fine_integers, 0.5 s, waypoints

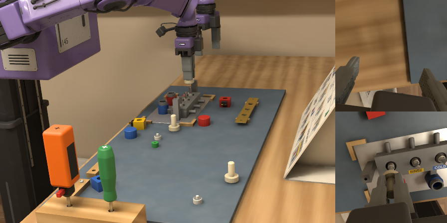R 431 132 110, 0 1 -100, -1 -100 -1, 13. L 430 363 136, 0 0 -100, -34 -94 0, 94. Base. Camera 898 -1375 558, -32 89 -34, 95 32 -7
43091,13193,10966,-31360,123,33,1302,43036,36312,13615,30940,-5449,19,9400,0,0,0

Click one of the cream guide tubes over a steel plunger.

43170,13187,9250,-31360,122,32,38,43064,36304,13623,30943,-5449,10,9400,-2,4,-4
